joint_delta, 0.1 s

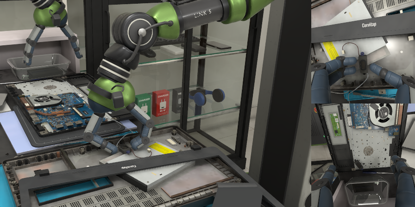R joints 4 46 30 -3 -116 -4, 629 -261 99, 0 0 -100, 100 0 0, 126, tips 0 -75 146, 12 74 147, -12 74 147. L joints -8 24 54 -8 -47 168, 631 191 12, -11 30 -95, 93 -30 -20, 27, tips 0 22 129, 12 -21 130, -12 -21 130. Torso joints 686. Camera 932 788 378, -49 -79 -37, -86 51 3

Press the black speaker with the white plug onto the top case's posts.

R500501499500501500500 L500500499500501500493t500495500i500505500m500505500
